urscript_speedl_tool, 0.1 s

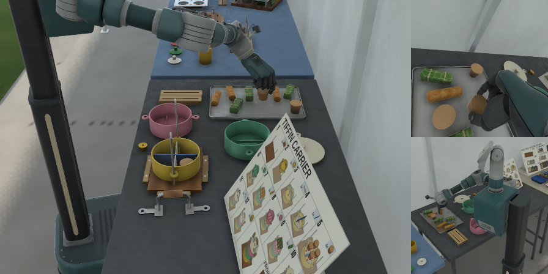R 196 800 1427, 12 99 11, 74 -2 -67, 22, tips 15 21 124, 15 72 126, 6 43 69, -10 40 61, -21 39 55. Base. Camera 867, -1 58 82, 100 1 0

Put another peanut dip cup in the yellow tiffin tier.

speedl(in_tool([-0.117, 0.043, -0.089, 0.05, -0.01, -0.34]), a=5)
rq_move(237)
set_thumb([0.000, 0.000, 0.000])
set_index([0.001, -0.013, -0.008])
set_middle([0.000, 0.000, -0.011])
set_ring([0.001, 0.009, -0.011])
set_little([-0.007, 0.001, -0.012])
set_base([0.000, 0.000, 0.00])
